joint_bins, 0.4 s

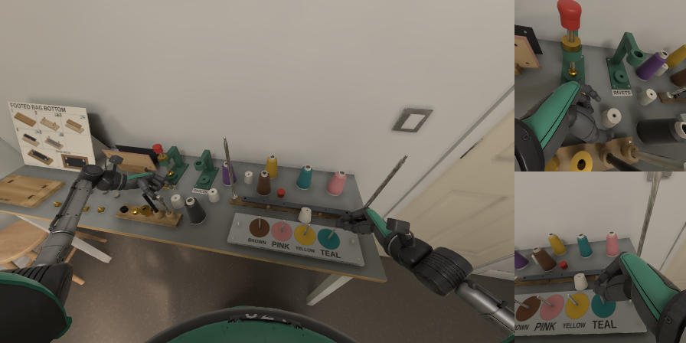R joints -45 55 10 136 21 -30 85, 359 -222 129, 29 62 -72, 91 -41 2, 0, tips 15 40 125, 17 51 125, 6 44 72, -10 40 64, -21 40 58. L joints 19 35 10 62 73 -79 -5, 480 394 64, -17 -71 -68, -96 -3 28, 43, tips 15 -7 124, 16 -86 125, 6 -43 75, -10 -40 66, -21 -39 60. Torso joints 384. Base. Head 4 44. Camera 89 6 596, 71 5 -71, 7 -100 0

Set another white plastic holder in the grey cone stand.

154 117 109 128 117 104 134 35 128 109 130 127 146 131 128 128 129 128 128 129 128 128 128 128 128 128 127 128 128 128 113 128 128 128 128 128 128 128 128 128 128 128 128 128 128 128 128 128 128 128 128 128
